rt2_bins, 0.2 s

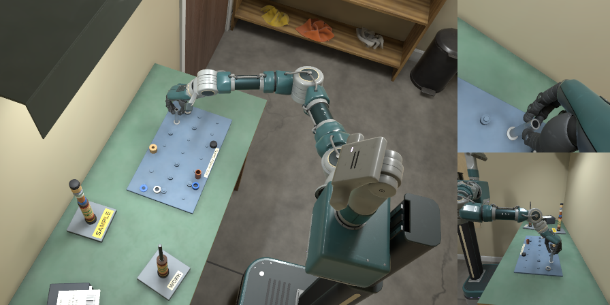R 604 -429 81, 0 3 -100, 98 -20 -1, 7, tips 15 36 124, 24 58 125, 6 59 125, -10 40 64, -21 39 58. Camera 335 460 1332, 3 -52 -85, -97 -22 10

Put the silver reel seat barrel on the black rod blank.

0 128 128 128 128 128 128 255 128 128 128 128 127 128 128 127 128 128 128 126 128 128 127
